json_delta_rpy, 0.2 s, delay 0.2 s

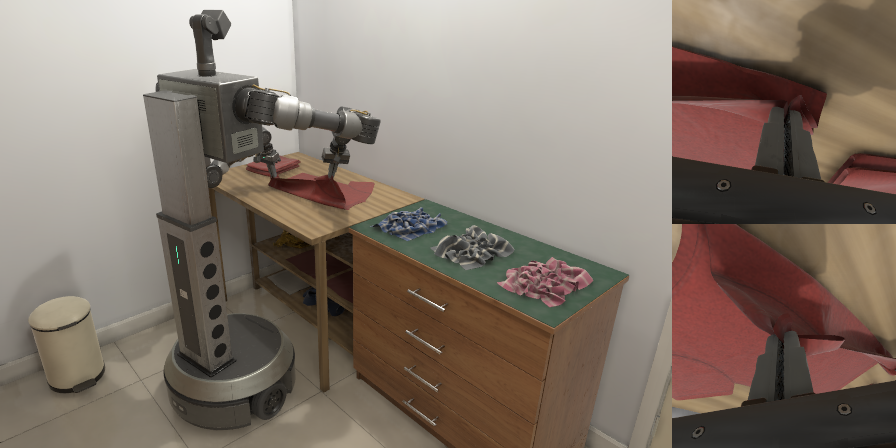R 533 -152 917, 7 34 -94, -79 59 16, 3. L 503 184 855, 27 0 -96, 0 100 0, 4. Base. Camera -1124 -1576 1670, 69 59 -41, 64 -77 -2

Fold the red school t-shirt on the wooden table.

{"right": {"position": {"x": -20.4, "y": 0.4, "z": -0.6}, "rotation": {"roll": -0.4, "pitch": -1.4, "yaw": 0.0}, "grip": 0.02}, "left": {"position": {"x": -13.9, "y": -0.4, "z": -2.9}, "rotation": {"roll": 0.2, "pitch": -1.1, "yaw": 0.0}, "grip": 0.02}}
